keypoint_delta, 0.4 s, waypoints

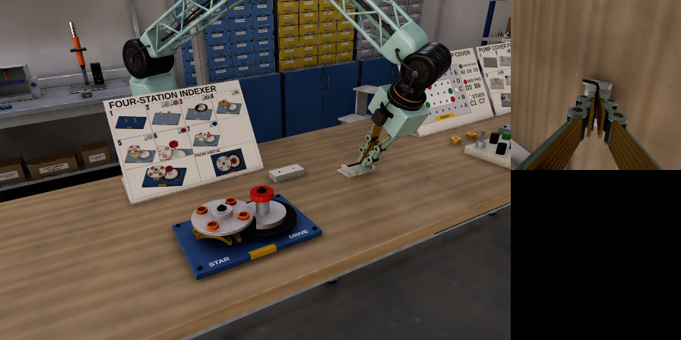R 309 448 985, -20 87 45, 36 50 -79, 4. Camera 494, -3 43 90, 100 6 0

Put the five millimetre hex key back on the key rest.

R498508500502502497498498504
